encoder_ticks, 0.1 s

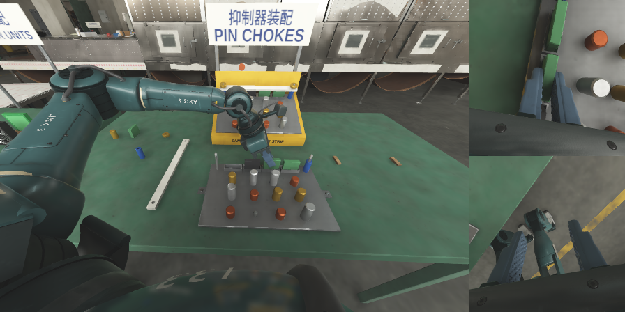R joints 138 70 -105 113 -63 112 63, 341 -330 1053, 0 0 -100, -30 -96 0, 50. L joints 104 42 -103 106 -76 54 -9, 480 70 897, 17 -47 -87, -94 -35 0, 11. Torso joints 280. Base. Head 23 40. Camera 108 33 1217, 71 30 -64, 39 -92 0
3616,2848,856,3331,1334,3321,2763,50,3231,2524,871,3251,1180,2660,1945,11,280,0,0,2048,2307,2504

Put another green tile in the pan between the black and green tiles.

3616,2848,856,3331,1334,3321,2763,50,3224,2524,867,3252,1171,2653,1946,0,280,0,0,2048,2307,2504
